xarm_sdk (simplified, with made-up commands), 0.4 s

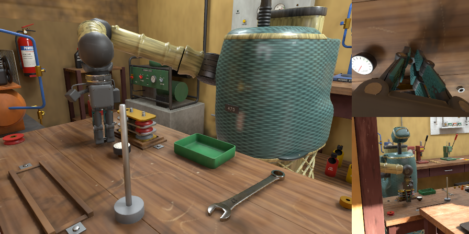R 650 -90 828, 0 0 -100, -27 -96 0, 12. Camera 880 506 1075, -60 -74 -30, -77 63 0
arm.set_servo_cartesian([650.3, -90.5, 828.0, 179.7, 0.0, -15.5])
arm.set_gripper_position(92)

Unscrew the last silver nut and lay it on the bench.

arm.set_servo_cartesian([649.3, -90.2, 816.2, 179.7, 0.0, -17.3])
arm.set_gripper_position(3)
